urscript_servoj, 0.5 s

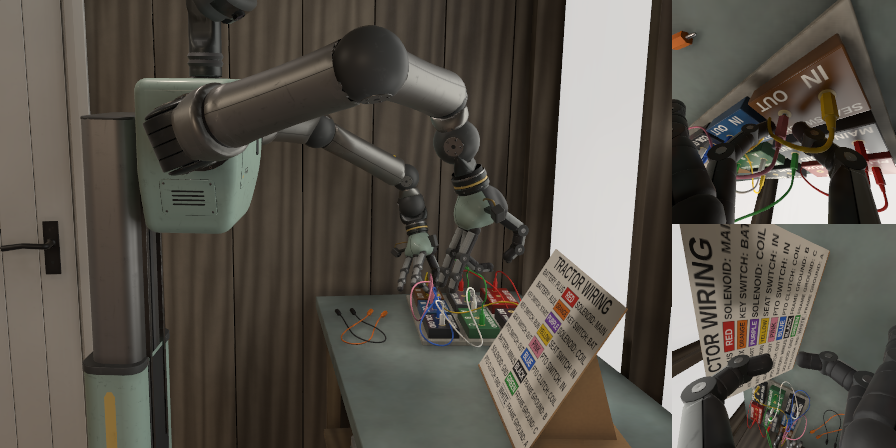R joints 112 34 -108 109 -69 -4 -33, 593 -127 295, 37 7 -93, -88 -28 -37, 22, tips 0 -20 129, 23 102 129, 0 19 131, -23 102 129. L joints 81 69 -114 63 -46 31 -37, 532 553 66, 22 -35 -91, 65 75 -13, 17, tips 0 18 145, 23 -99 132, 0 -17 147, -23 -100 132. Torso joints 858. Base. Camera 363 -1385 606, -4 98 -19, 100 5 1
servoj([1.9579, 0.5926, -1.8853, 1.8956, -1.2005, -0.0707, -0.5753]) # right
rq_move(210) # right
set_thumb([0.000, -0.020, 0.129]) # right
set_index([0.023, 0.102, 0.129]) # right
set_middle([0.000, 0.019, 0.131]) # right
set_ring([-0.023, 0.102, 0.129]) # right
servoj([1.4205, 1.2075, -1.9839, 1.1050, -0.7950, 0.5443, -0.6393]) # left
rq_move(220) # left
set_thumb([0.000, 0.018, 0.145]) # left
set_index([0.023, -0.099, 0.132]) # left
set_middle([0.000, -0.017, 0.147]) # left
set_ring([-0.023, -0.100, 0.132]) # left
set_torso([0.858])
set_base([0.000, 0.000, 0.0000])

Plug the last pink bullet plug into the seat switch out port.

servoj([1.9576, 0.5936, -1.8855, 1.8966, -1.2002, -0.0716, -0.5752]) # right
set_thumb([0.000, -0.021, 0.129]) # right
set_index([0.023, 0.102, 0.130]) # right
set_ring([-0.023, 0.102, 0.130]) # right
servoj([1.4207, 1.2092, -1.9834, 1.1076, -0.7946, 0.5425, -0.6387]) # left
rq_move(217) # left
set_thumb([0.000, 0.019, 0.145]) # left
set_index([0.023, -0.102, 0.129]) # left
set_middle([0.000, -0.018, 0.147]) # left
set_ring([-0.023, -0.102, 0.130]) # left
set_base([0.000, 0.000, 0.0002])
